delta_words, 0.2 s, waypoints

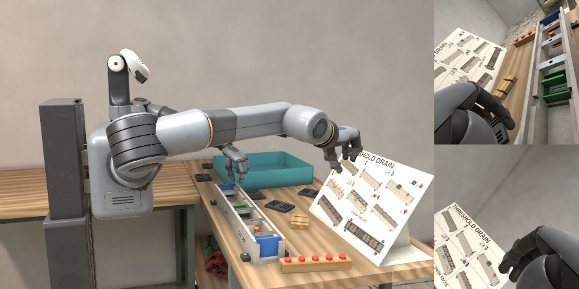R 319 236 878, 38 87 32, 67 -50 56, 31, tips 17 23 124, 26 71 124, 6 70 124, -13 40 66. L 84 448 1402, 13 99 -4, -72 12 68, 17, tips 16 -23 123, 26 -70 125, 6 -43 75, -13 -40 67. Base. Camera 565, 0 21 98, 100 0 0

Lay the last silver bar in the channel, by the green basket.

R right 0t500500500i499499500m500500500r500500500 L right 23 down 3 away 1 tipnear 4 ccw 15 tipleft 4 open 1t500500500i501501500m500500500r500499499 B500500500
